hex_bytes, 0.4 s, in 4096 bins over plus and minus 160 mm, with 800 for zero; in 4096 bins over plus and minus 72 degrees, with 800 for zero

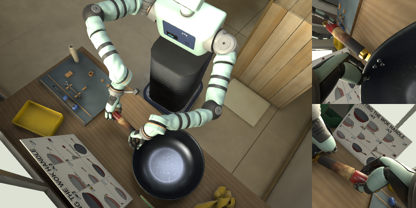R -122 931 393, 14 98 -10, -63 1 -77, 27, tips 14 20 104, 18 59 105, 4 59 105. L -26 987 262, -2 84 -54, 86 -26 -44, 0, tips 12 -34 103, 18 -43 105, 3 -43 103. Base. Camera 1070, 6 90 44, 100 -6 0

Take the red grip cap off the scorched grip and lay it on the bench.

7908067BC800800800DA3800800800800800800800800800800800800800800800FE9800800800800800800800800800800800800
